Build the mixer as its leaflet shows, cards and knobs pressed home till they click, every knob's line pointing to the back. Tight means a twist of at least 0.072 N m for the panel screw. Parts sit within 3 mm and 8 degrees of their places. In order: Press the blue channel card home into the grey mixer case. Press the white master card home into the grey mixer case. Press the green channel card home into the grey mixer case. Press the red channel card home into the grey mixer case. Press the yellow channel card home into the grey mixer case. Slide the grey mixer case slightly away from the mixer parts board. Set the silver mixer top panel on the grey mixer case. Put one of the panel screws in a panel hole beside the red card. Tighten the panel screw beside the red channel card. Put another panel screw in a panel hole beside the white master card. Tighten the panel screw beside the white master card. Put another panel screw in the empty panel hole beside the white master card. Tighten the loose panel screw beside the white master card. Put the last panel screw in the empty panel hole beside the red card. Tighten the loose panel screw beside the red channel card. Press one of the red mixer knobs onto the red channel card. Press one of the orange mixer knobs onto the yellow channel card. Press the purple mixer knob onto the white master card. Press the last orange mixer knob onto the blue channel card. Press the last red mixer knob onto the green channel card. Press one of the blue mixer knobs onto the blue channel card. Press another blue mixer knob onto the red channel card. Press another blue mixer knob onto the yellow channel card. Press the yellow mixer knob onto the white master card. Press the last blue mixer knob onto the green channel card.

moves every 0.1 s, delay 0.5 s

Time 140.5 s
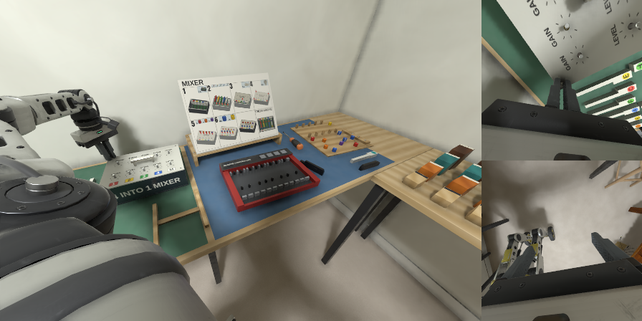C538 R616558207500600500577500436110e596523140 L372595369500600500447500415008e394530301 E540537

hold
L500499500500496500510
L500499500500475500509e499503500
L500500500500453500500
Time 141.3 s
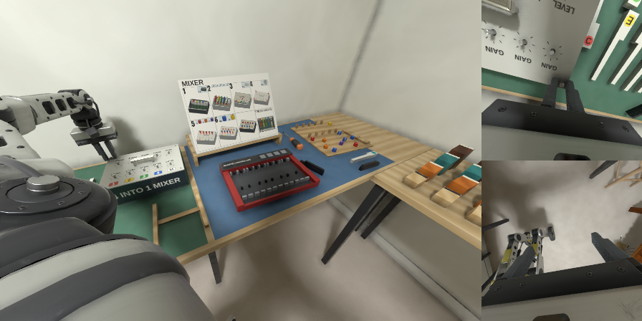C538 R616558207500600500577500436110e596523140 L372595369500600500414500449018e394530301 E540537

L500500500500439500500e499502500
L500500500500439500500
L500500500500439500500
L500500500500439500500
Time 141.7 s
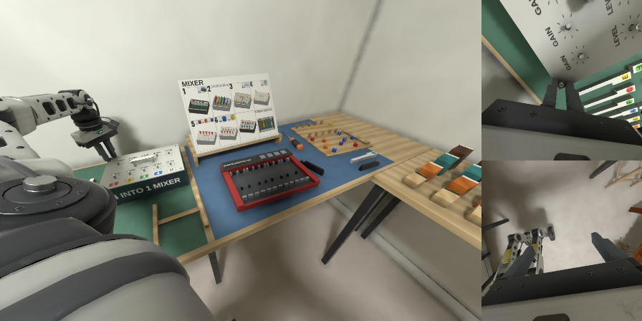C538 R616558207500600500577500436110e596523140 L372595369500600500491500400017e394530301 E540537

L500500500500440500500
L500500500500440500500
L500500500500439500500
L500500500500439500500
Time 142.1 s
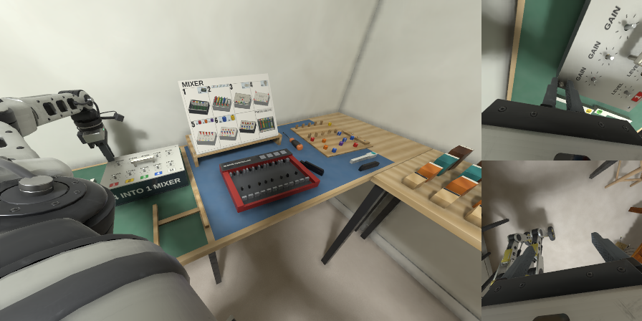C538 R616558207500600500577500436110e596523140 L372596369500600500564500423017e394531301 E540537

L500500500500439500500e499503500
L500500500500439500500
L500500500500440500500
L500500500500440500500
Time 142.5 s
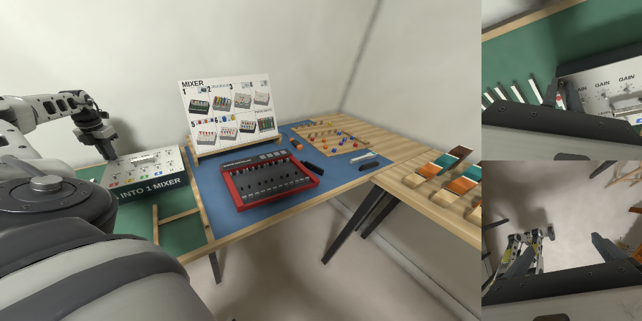C538 R616558207500600500577500436110e596523140 L372596369500600500600500501017e394530302 E540537

L500500500500439500500
L500500500500439500500
L500500500499439500500
L501500500500439500500
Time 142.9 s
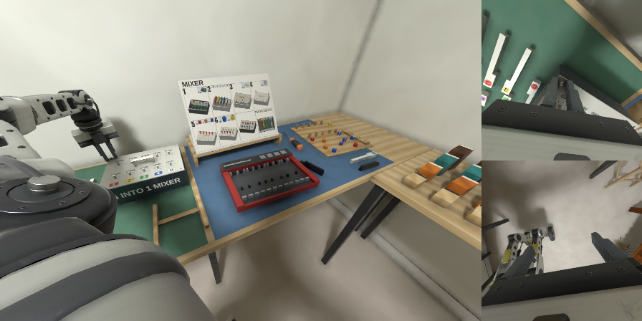C538 R616558207500600500577500436110e596523140 L372596369500600500553500585017e394530301 E540537

L501500500500439500500
L499500500500440500500e500501500
L500500500500440500500
L500500500500447500483
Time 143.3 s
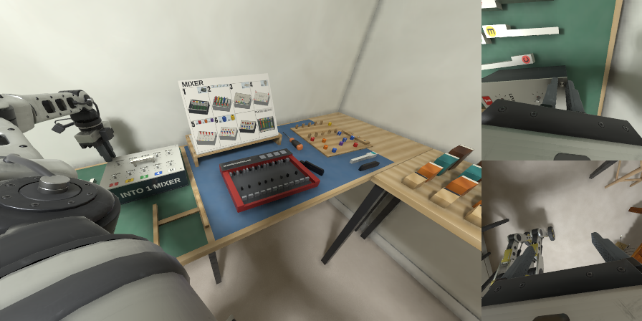C538 R616558207500600500577500436110e596523140 L372596369500600500467500594017e394529302 E540537

L500500500500488500500
L500500500500534500500
L500500500500557500500
L500500500500560500500
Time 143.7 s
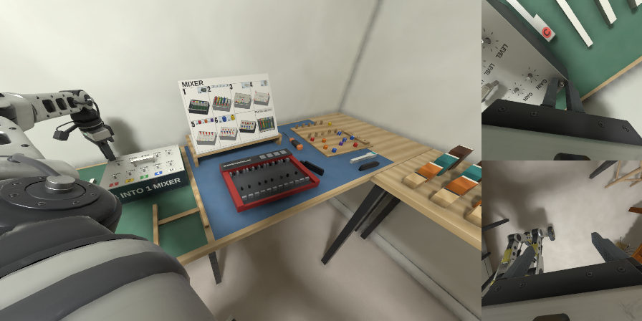C538 R616558207500600500577500436110e596523140 L372596369500600500410500544017e395528302 E540537

L501500500500560500500e498505500
L501500500500561500500
L501500500500561500500
L501500500500561500500
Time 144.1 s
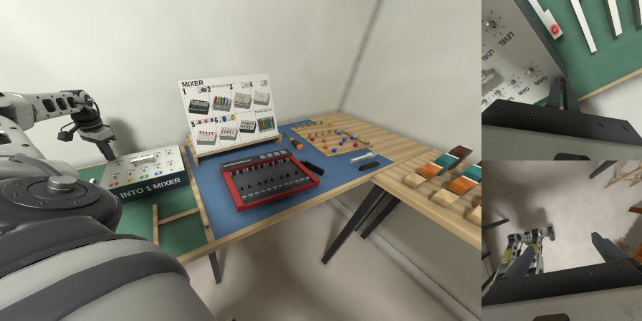C538 R616558207500600500577500436110e596523140 L372596369500600500411500546008e395528302 E540537

L501500500499561500500
L501500500499561500500
L501500500500561499500
L501500500500561499500
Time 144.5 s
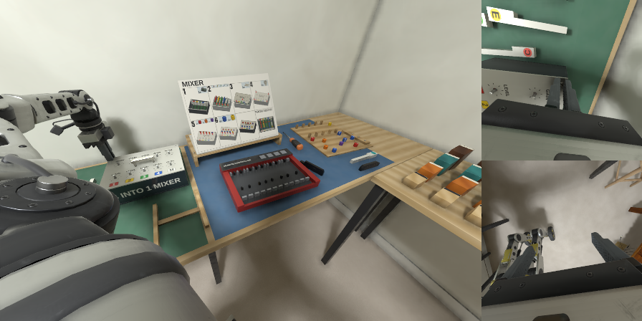C538 R616558207500600500577500436110e596523140 L372596369500600500480500598008e394529302 E540537

L501500499500561500500e498502499
L500500499500561500500
L500500499500560499500
L500500499500560500500
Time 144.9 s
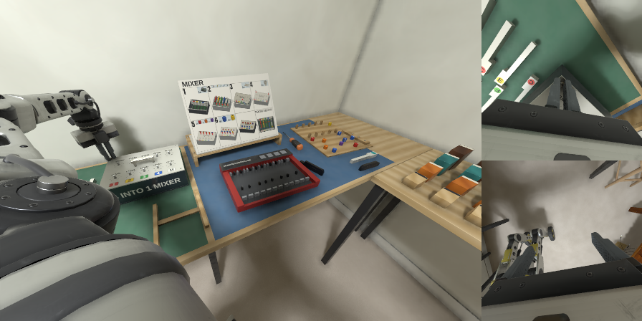C538 R616558207500600500577500436110e596523140 L372596369500600500564500577008e394529302 E540537

L500499499500561500500
L500499500499561500500
L500499500500561500500e499505500
L500499500500561500500
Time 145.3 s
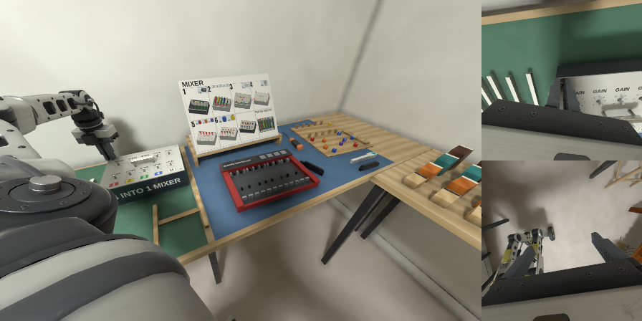C538 R616558207500600500577500436110e596523140 L372596369500600500600500499008e394530301 E540537

L500499500500560500500
L500499500500560500500
L500499500500561500500
L500499500500561500500
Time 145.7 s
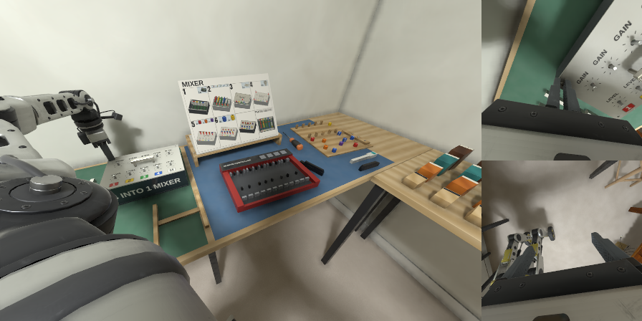C538 R616558207500600500577500436110e596523140 L372596369500600500562500421008e394530302 E540537

L500499500500561500500
L500499500500557500500
L500499500500536500500
hold
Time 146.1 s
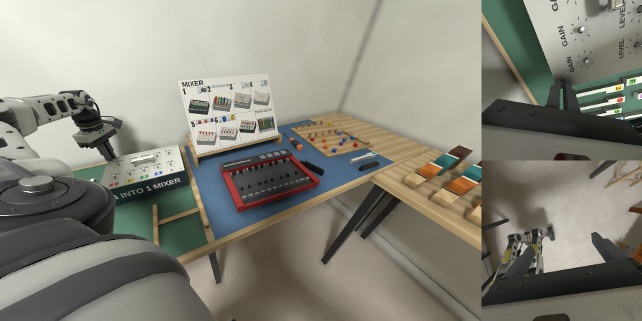C538 R616558207500600500577500436110e596523140 L372596369500600500478500402008e394531301 E540537

L500499500500502500500
hold
hold
L500499500500475500510e499504500
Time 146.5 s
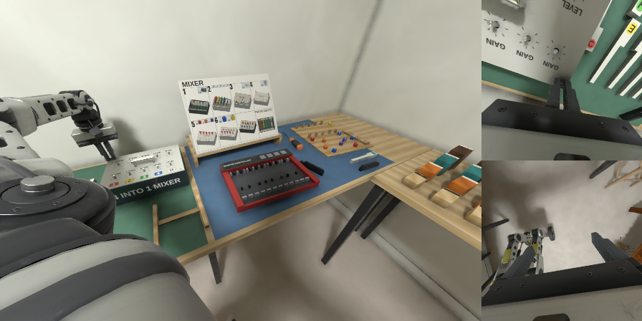C538 R616558207500600500577500436110e596523140 L372596369500600500412500453008e394531301 E540537

L500499500500450500509
L500499500500440500500
L500500500500440500500
L500500500500439500500
L500500500500439500500
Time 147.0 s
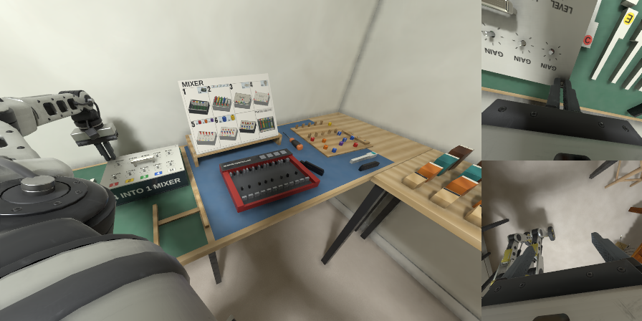C538 R616558207500600500577500436110e596523140 L372596369500600500412500452008e394531301 E540537

L500500500500439500500
L500500500500439500500
L500500500500439500500e500500499
L500500500500440500500
